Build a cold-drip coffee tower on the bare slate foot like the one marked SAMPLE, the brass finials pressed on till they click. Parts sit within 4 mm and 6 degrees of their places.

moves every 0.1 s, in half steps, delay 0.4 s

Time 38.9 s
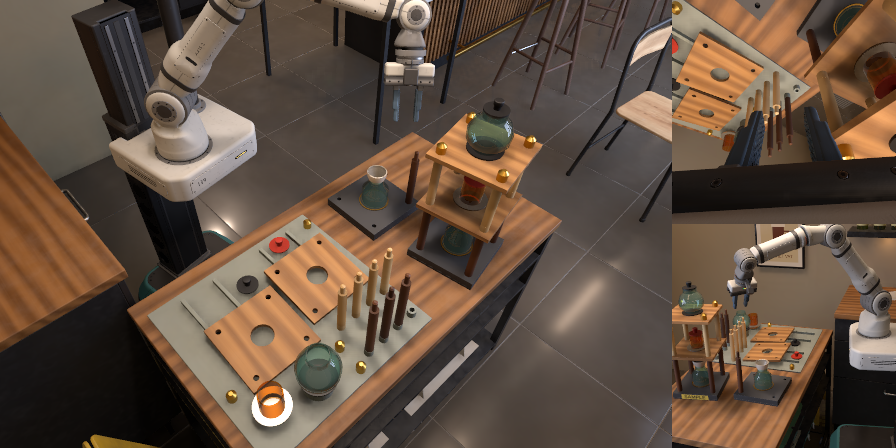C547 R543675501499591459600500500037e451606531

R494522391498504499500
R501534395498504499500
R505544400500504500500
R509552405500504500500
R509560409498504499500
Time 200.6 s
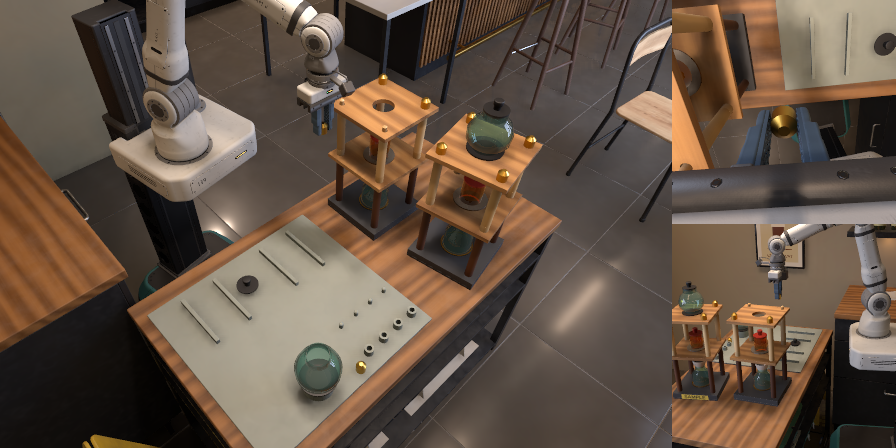C547 R494676495499600500427500431023e412588527

R524466564
R518474546
R512484527
R506492515
R503496506
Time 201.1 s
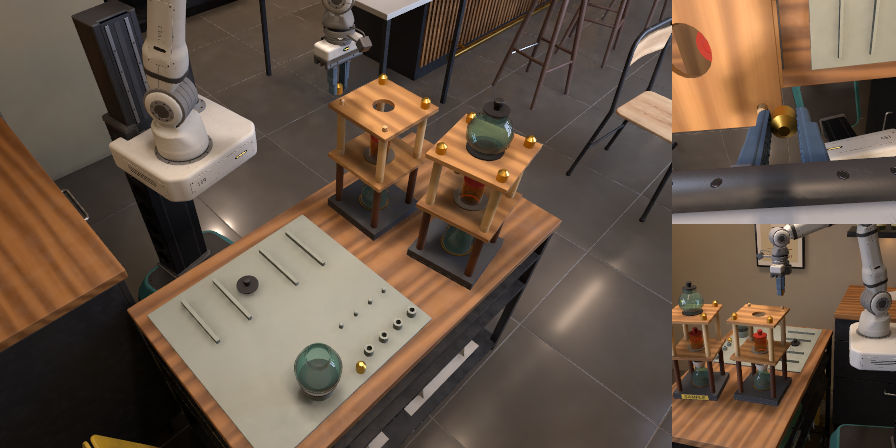C547 R502664517499600500427500431023e412588532

hold
hold
hold
R499510497
R501520498
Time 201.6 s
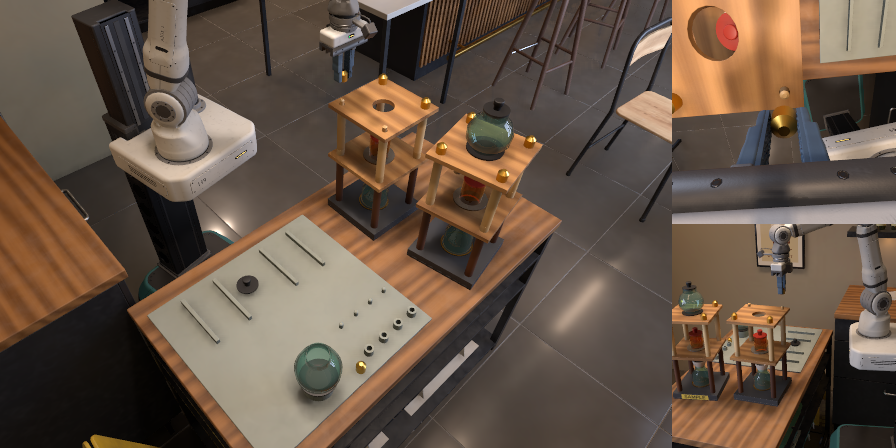C547 R504661523499600500427500431023e413588534

R500536500
R500546500
R500544500
R500534500
R500524500
R498518499
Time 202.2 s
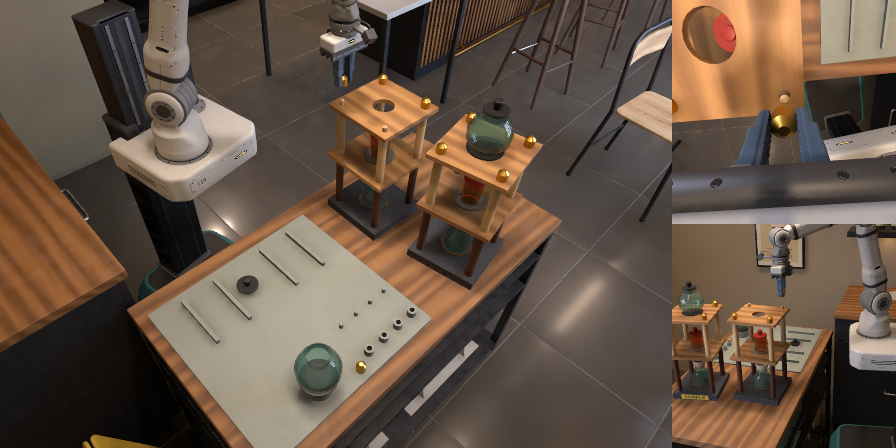C547 R504665523499600500427500431023e414588533

R500514500
R500516500
R500516500
R500514500
R500508500
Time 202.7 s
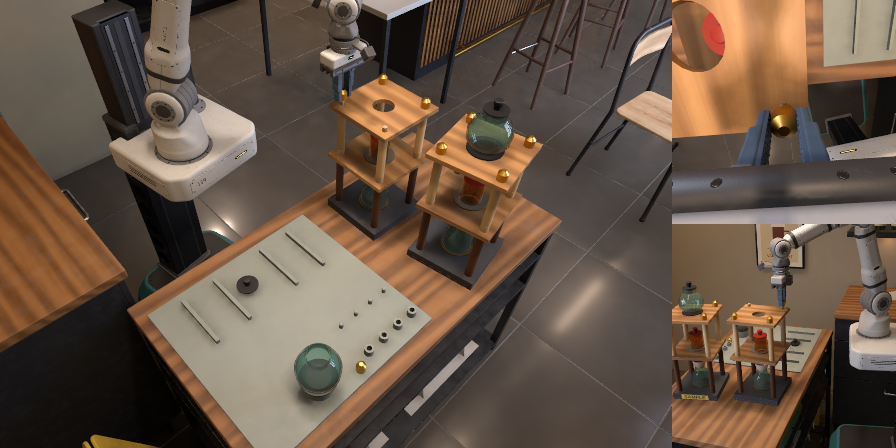C547 R504674523500600500427500431023e416589533

hold
R500504500
hold
hold
R500512500
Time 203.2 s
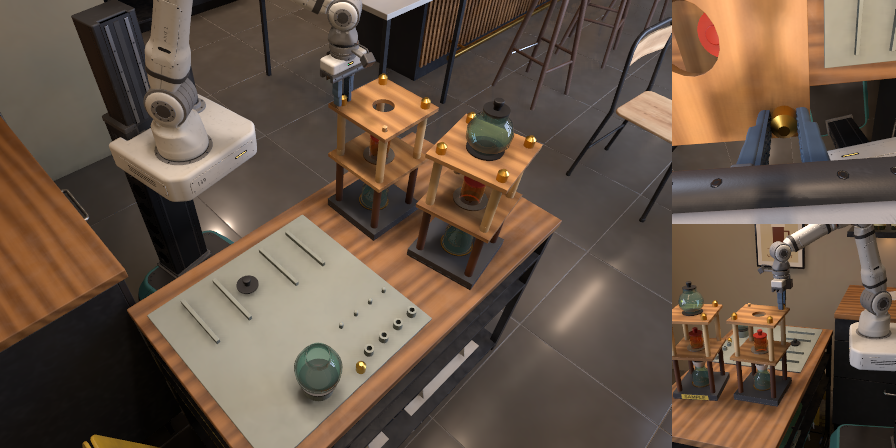C547 R504677523500600500427500431023e417589533

R500518500
R500524500
R500530500
R500532500
R500532500
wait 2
R501522498
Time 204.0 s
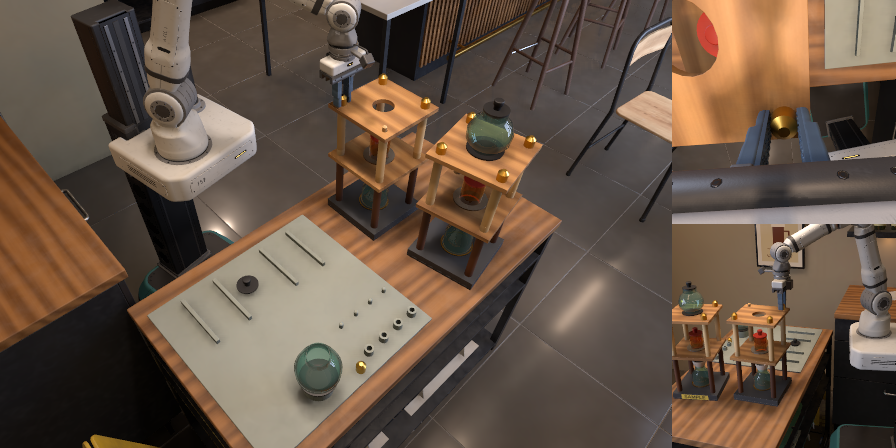C547 R504678523500600500428500431023e417589533

R501512498
R500502500
R500494500
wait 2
R500500500
R500502500
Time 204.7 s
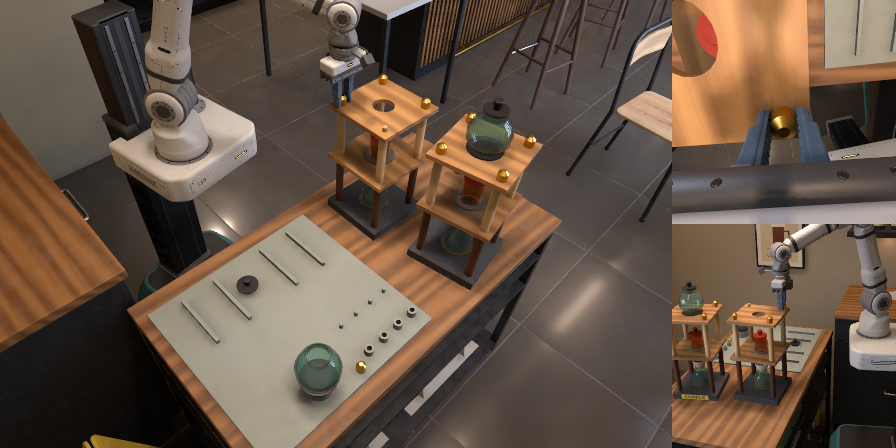C547 R504678523500600500427500431023e417589533

R500502500
hold
hold
R500500500500500500517
hold
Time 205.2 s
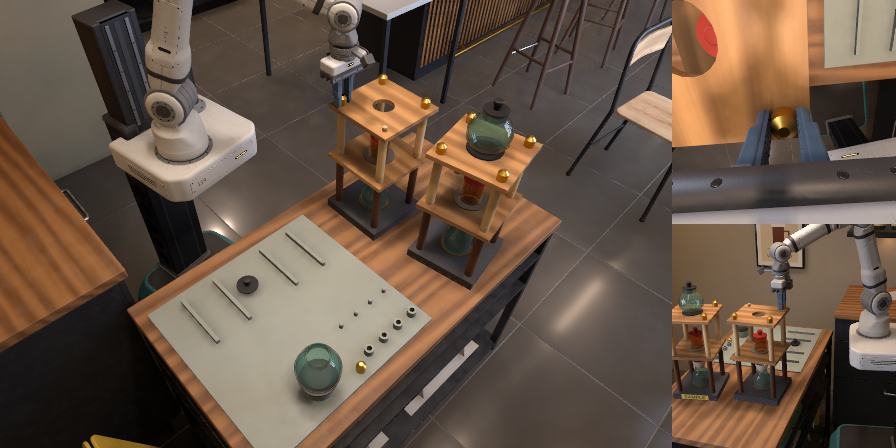C547 R504678523499600500427500431023e417589533

hold
hold
hold
hold
R500494500
R500484500
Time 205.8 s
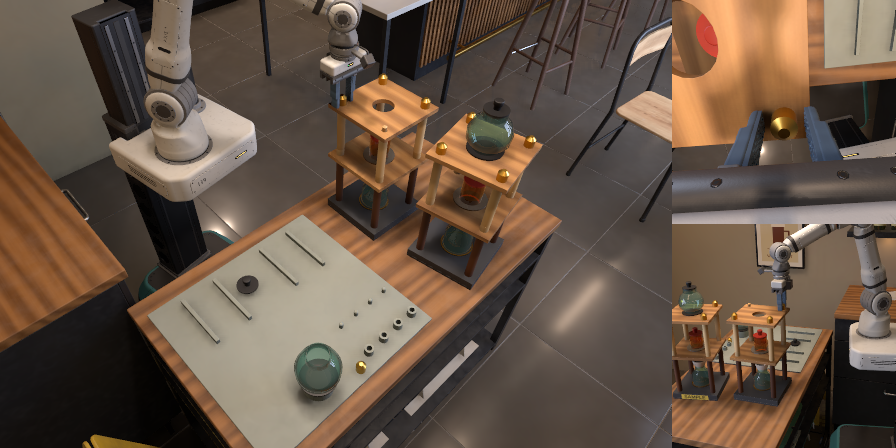C547 R504678523500600500427500431037e417589533

R500466496500498500500
R501446485500492500500
R504452456501484503500
R507480421504474505500
R509508400504466505500
R510524398503462506500
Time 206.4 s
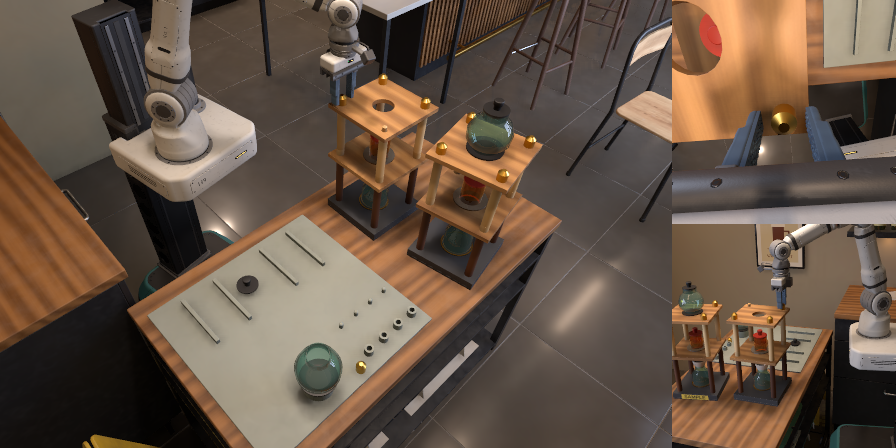C547 R504676523499600500428500431040e416589533

R508528406503462506500
R508532411502462505500
R507534417502462505500
R507536421501462507500
R505536425501462507500
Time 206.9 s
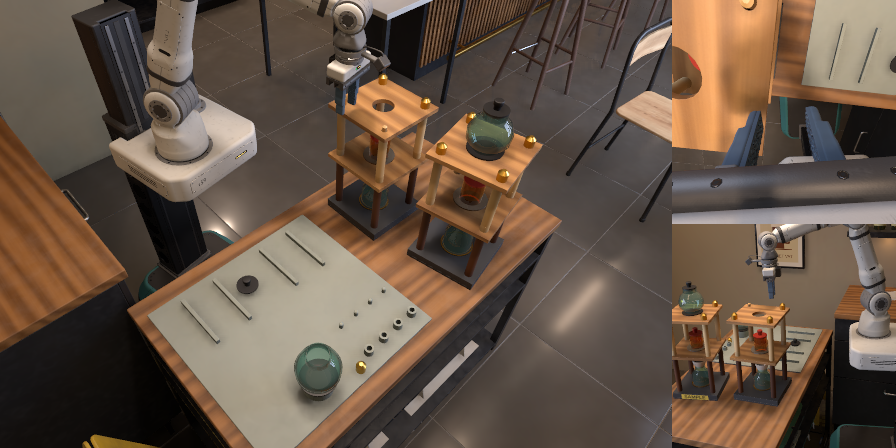C547 R507670503495600503448500415040e422591527

R507538426501462507500
R505538429501462507500
R505538432499462506500
R505538432499462506500
R504540434499462506500
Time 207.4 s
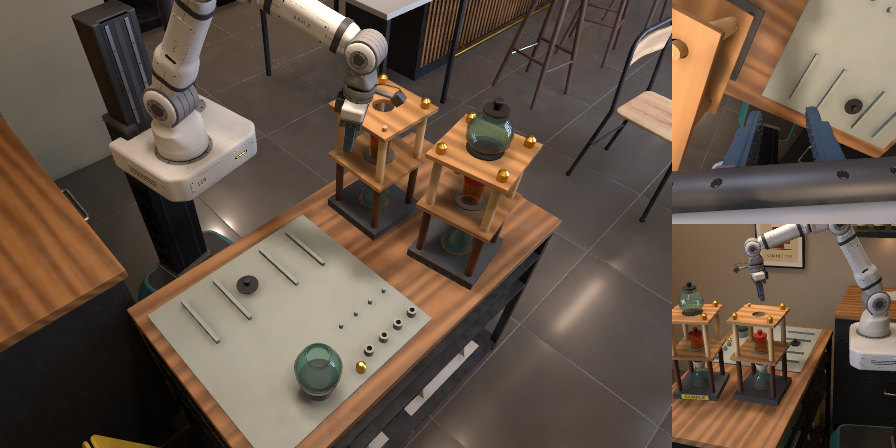C547 R509680480488599503481501402040e434598516

R504542434499464506500
R504540434497464505500
R506540435496462507500
R506542435496462507500
R505544437497462505500
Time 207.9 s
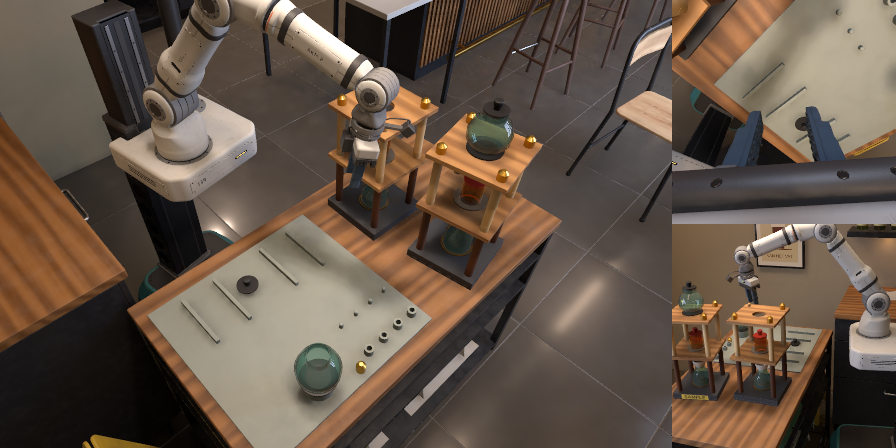C547 R511689463482598499513501401040e443606506

R505546437495462504500
R505546437494462506500
R508548436494462506500
R508550436494462503500
R506550435494462503500
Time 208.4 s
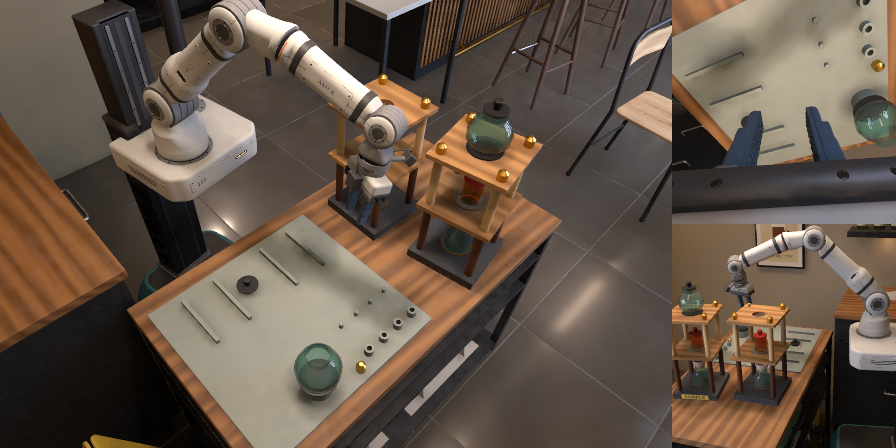C547 R513701445478597490547501412040e450616497

R507552433494464503500
R508556431494464503500
R508560431494462503500
R508562431494462503500
R510566428492462502500
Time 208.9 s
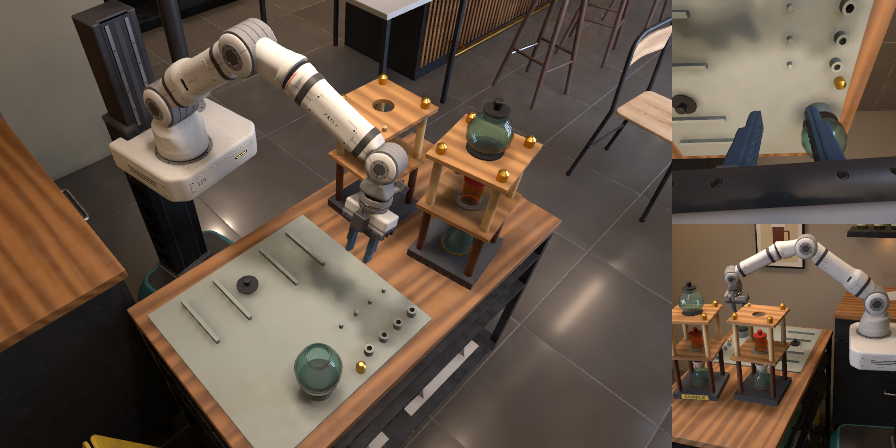C547 R515715426480595477577501436040e455625490

R509572425493464501500
R509568434493468501500
R506558448496474500500
R506544464496482500500
R501530478496490500500
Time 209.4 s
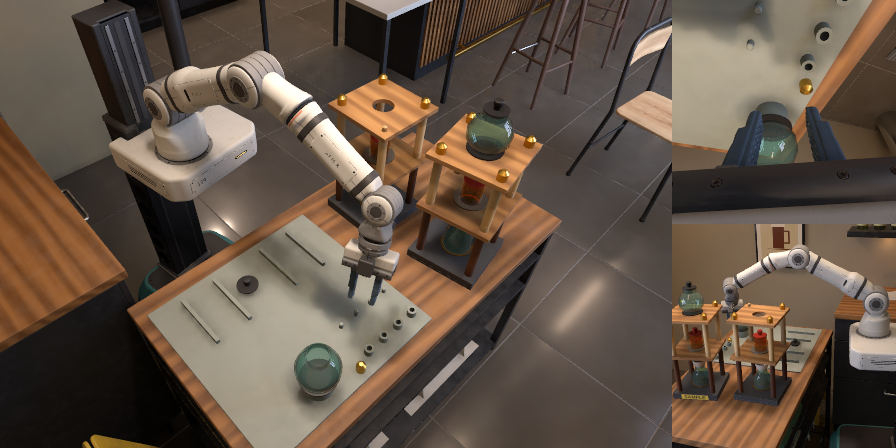C547 R517732407487593466594501467040e459639480

R500516491498494499500
R501506498
R500500500
hold
hold
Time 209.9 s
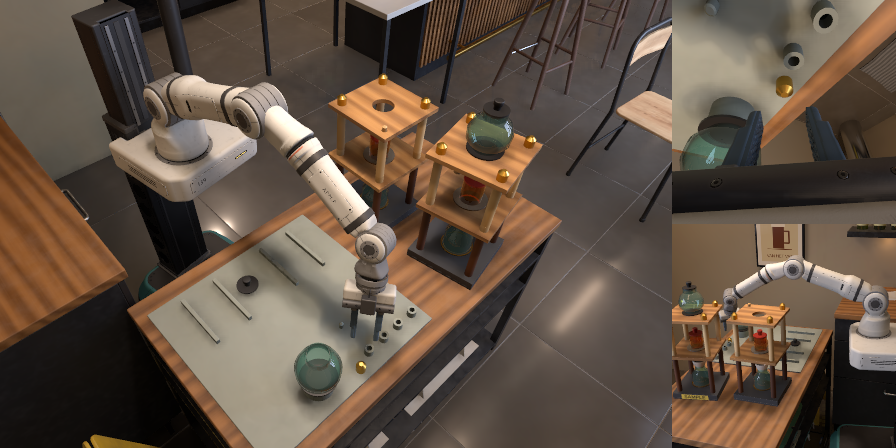C547 R519746395494592461599501487040e460651473

hold
R499506497
R498516495
R498532487
R497544480
R496552477
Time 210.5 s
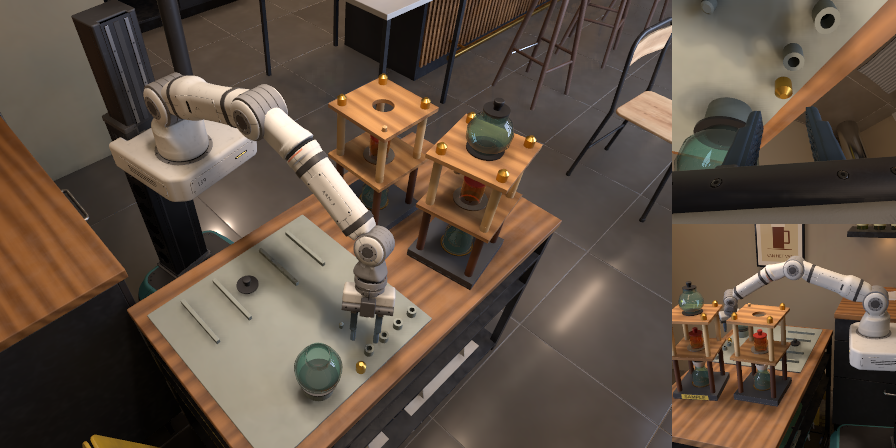C547 R519747394495592460599500489040e460651473

R497552476
R496548477
R496542482
R498530487
R499518493
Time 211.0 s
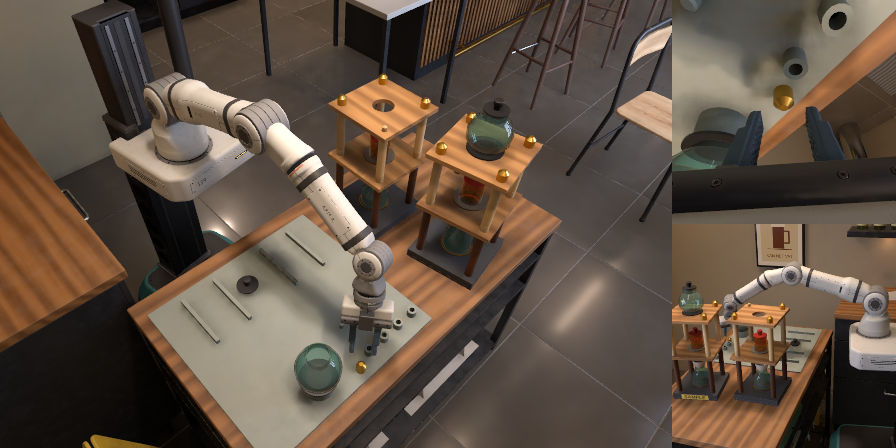C547 R519757390495592460599501489040e461660470

hold
hold
R500498500
hold
R500500500500502500460
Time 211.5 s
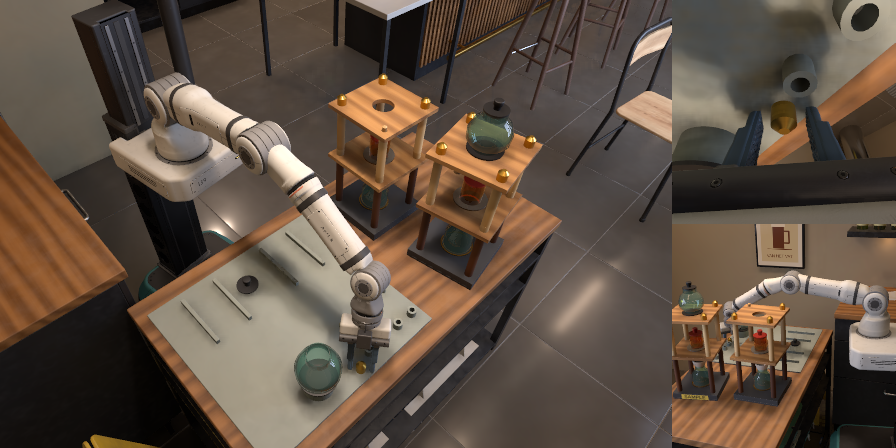C547 R518767386495592460599501489040e461671467

hold
hold
hold
hold
hold
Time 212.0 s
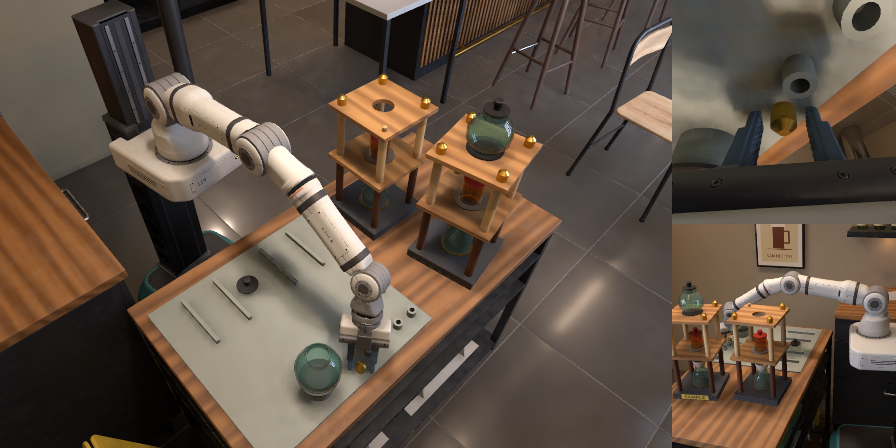C547 R518767386495592460599500488039e461671467

R500496500
R500488500
R500476500
R499462502
R499450506
R502436526
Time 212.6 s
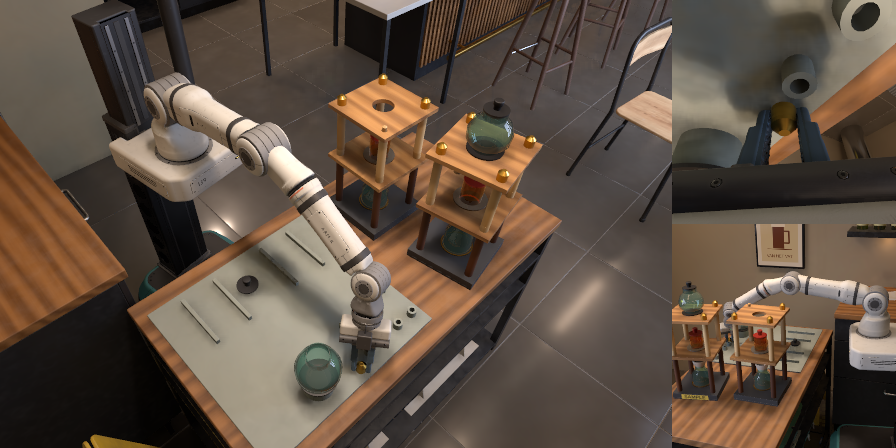C547 R518767386495592460599501488023e461671467

R507422545
R508416564
R506418572
R508420577
R508420580
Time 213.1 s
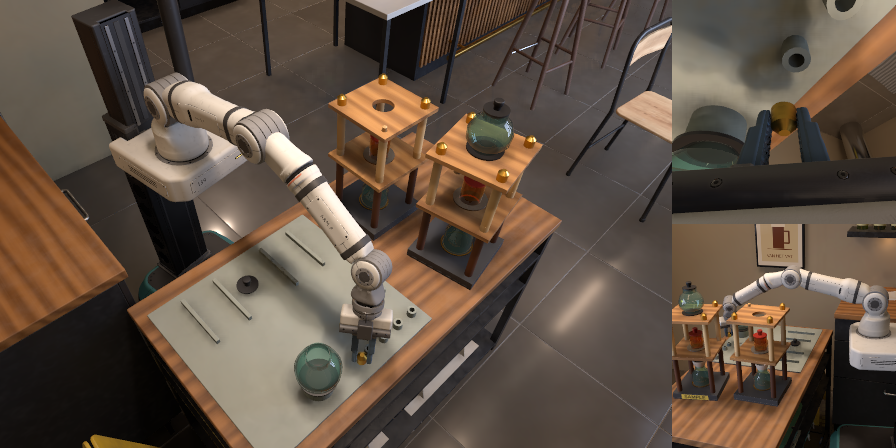C547 R518756388495592460599500488023e460661469

R510422581
R510424581
R509426583
R510428585
R512428586
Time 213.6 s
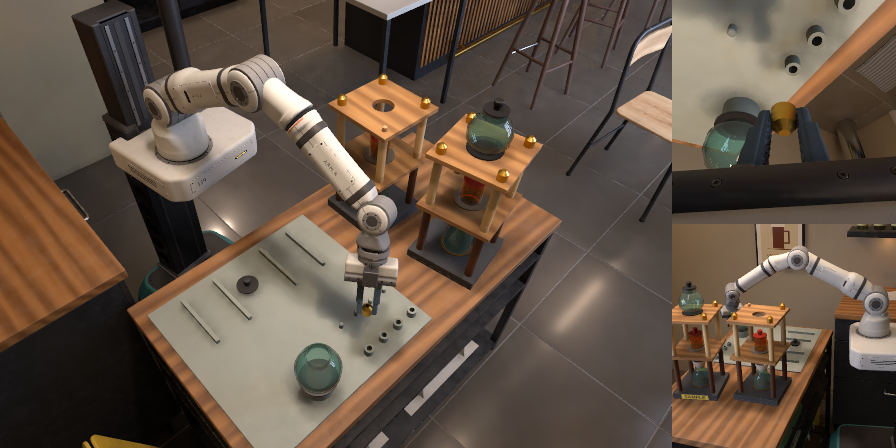C547 R520734407495591460599500488023e458636482

R510428585
R510428585
R510430585
R511430584
R510430585
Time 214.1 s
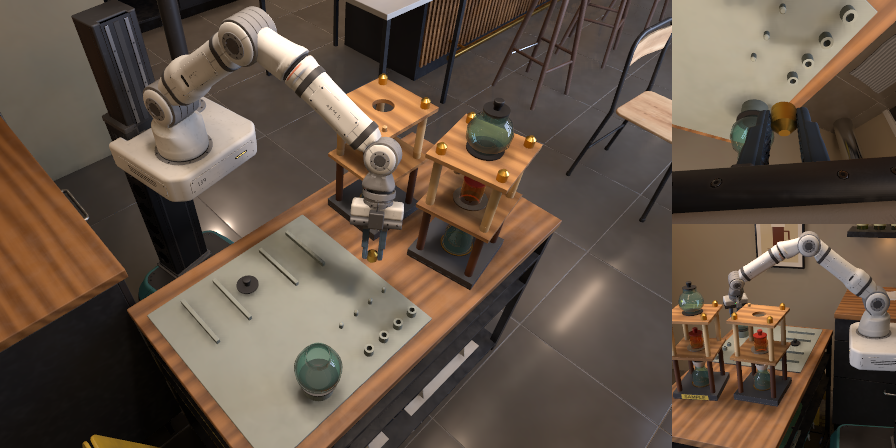C547 R523714430495591460599500488023e454619497

R510430585
R511430588
R511432588
R512432586
R512432586
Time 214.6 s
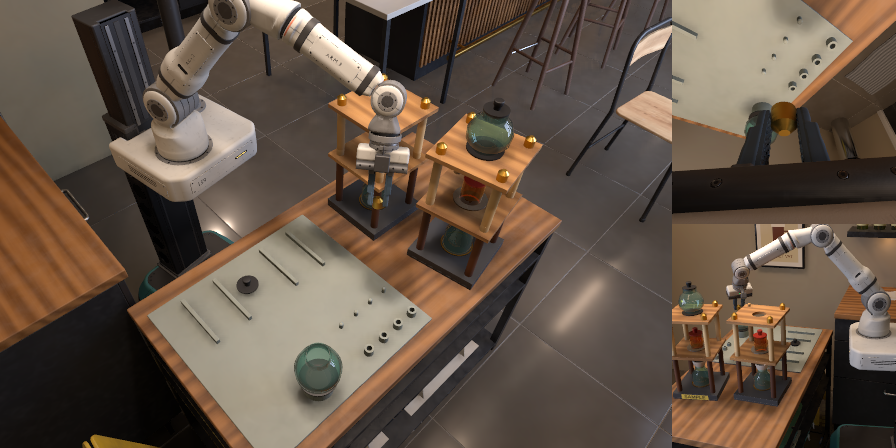C547 R525695453495591460599500488023e448608511

R511432588
R509434587
R510438581
R508448568
R506458556
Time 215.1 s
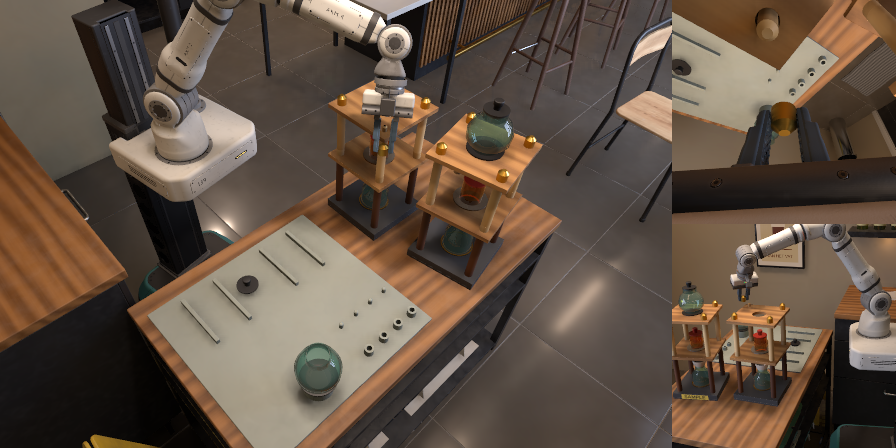C547 R528676477495591460599500488023e443602523

R504470539
R504482523
hold
hold
R500498500
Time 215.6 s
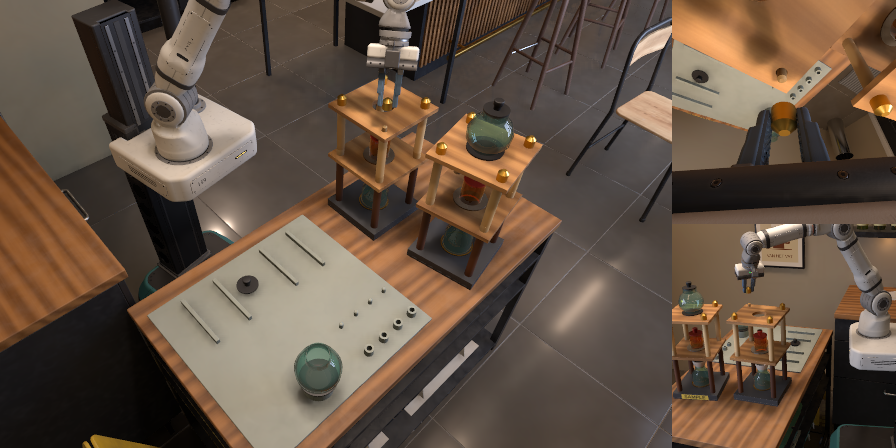C547 R530661497495591460599501488023e441599530

hold
R500500500
R498510495
R497520489
R496536482
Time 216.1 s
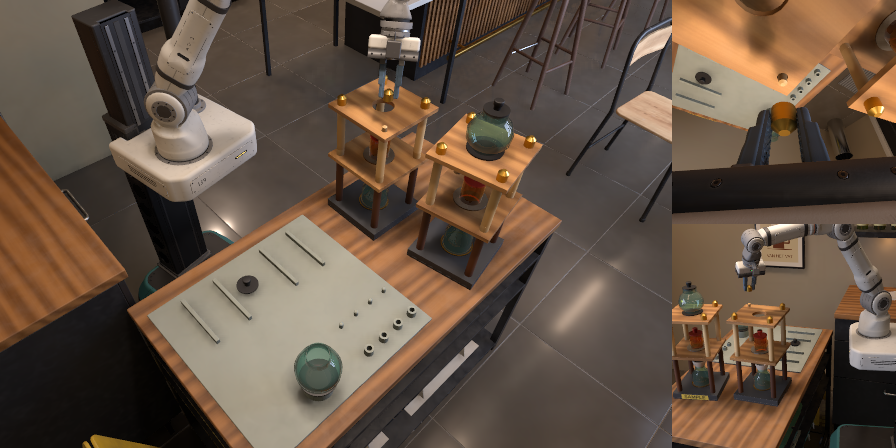C547 R531658500494592460599501488023e441599532

R496548477
R497550480500498500500
R498542487
R497530496
R498520499
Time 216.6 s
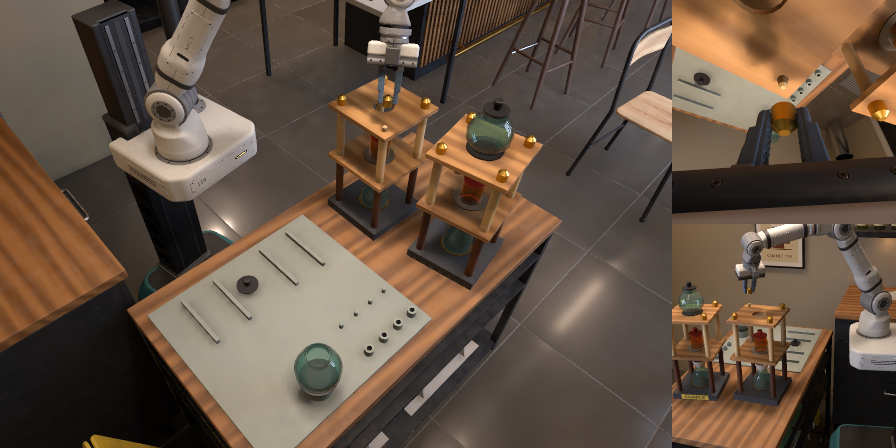C547 R530663498494592460599501488023e441600531

R500516500
R500518500
R500518500
R500516500
hold
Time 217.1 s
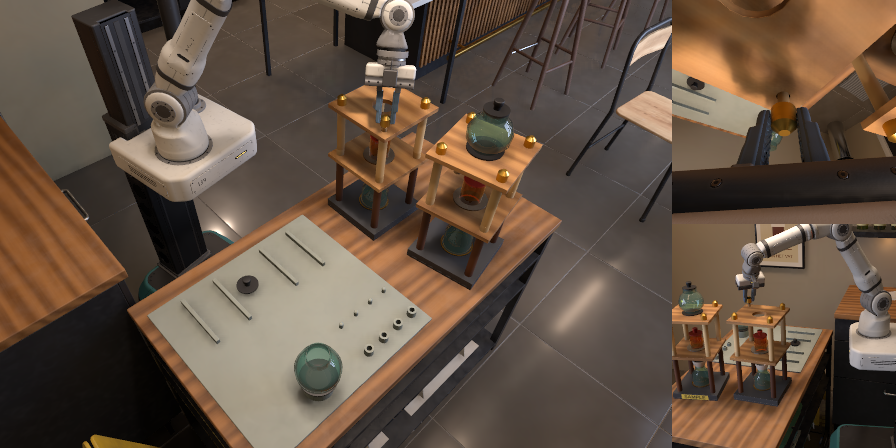C547 R530673495495591460599501489023e442600530

R499504502
hold
hold
R500504500500500500510
hold
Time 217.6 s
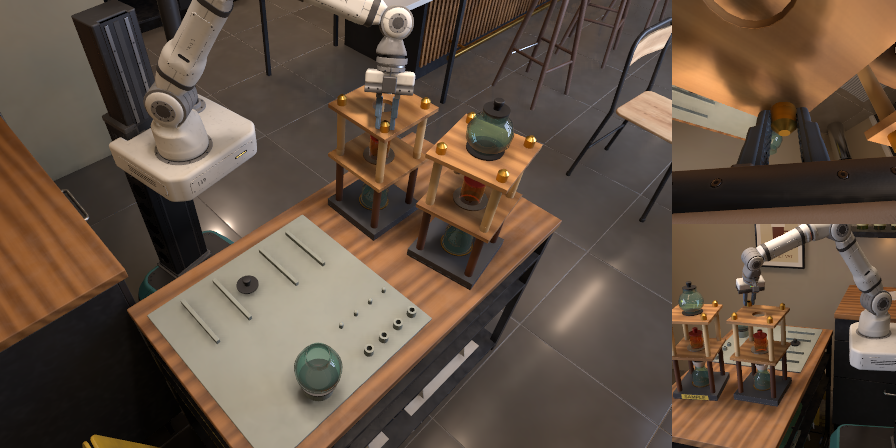C547 R530677495495591460599501489023e443601529

hold
hold
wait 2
R500496500
R498488499
R499478497
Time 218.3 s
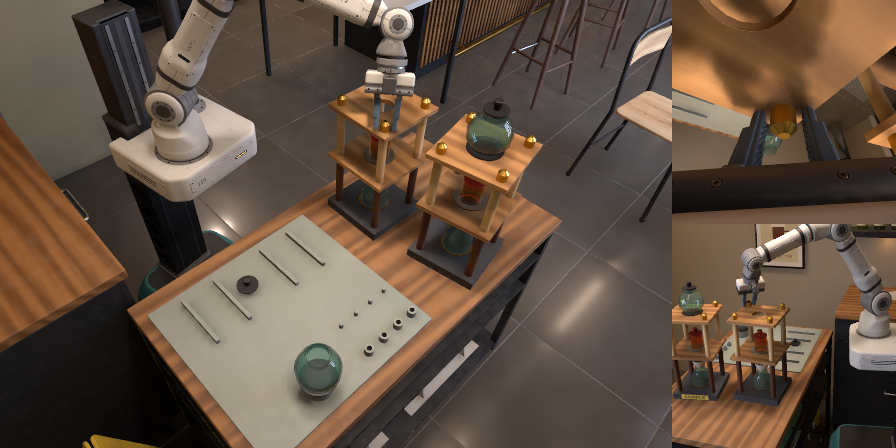C547 R530677495495591460599500489033e443601529

R498468495
R500470496
R499478497
R501486498
hold
hold
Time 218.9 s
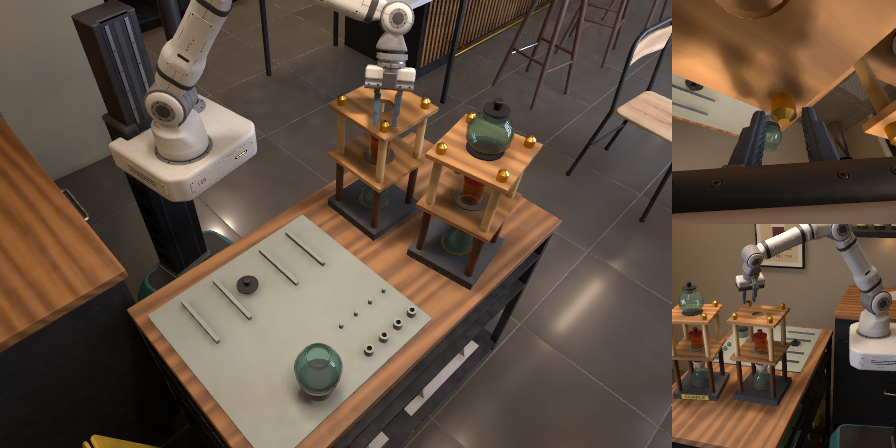C547 R530674495495591460599500489033e442600529

hold
R500500500500500500467
hold
hold
hold
hold
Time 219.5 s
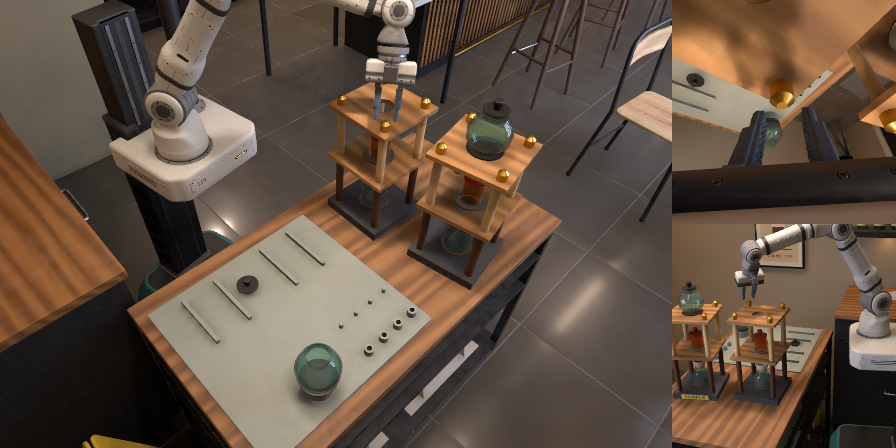C547 R530670494495591460599500489033e442600529

hold
hold
hold
R498508499
R498520499
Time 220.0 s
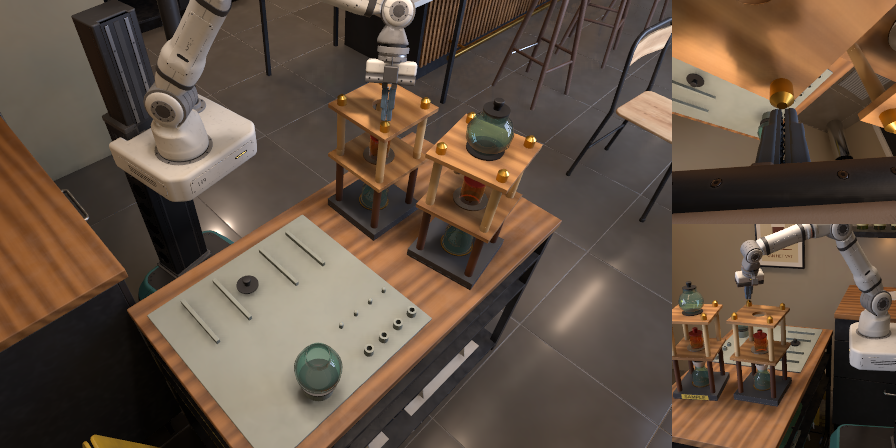C547 R530670494495591460599500489000e442600529

R499526497
R501528498
R501532498
R502534496
R502536496
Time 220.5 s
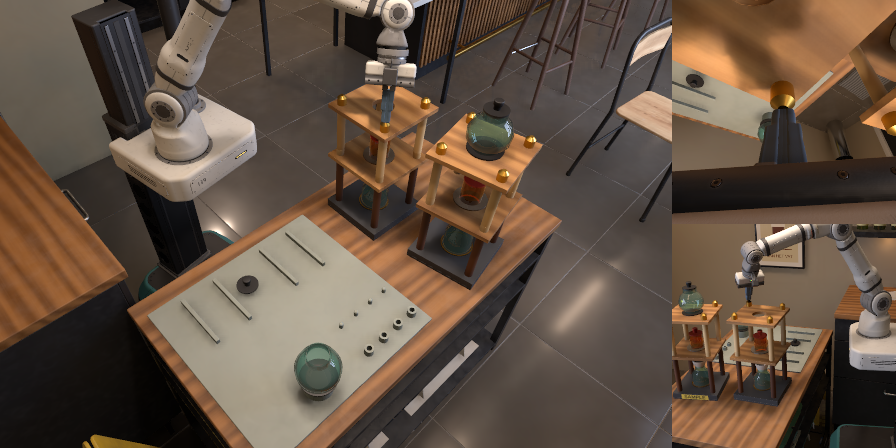C547 R530671494495591460599500489000e442600529

hold
R502530496
R501520498
R501510498
R502500501
R502496501
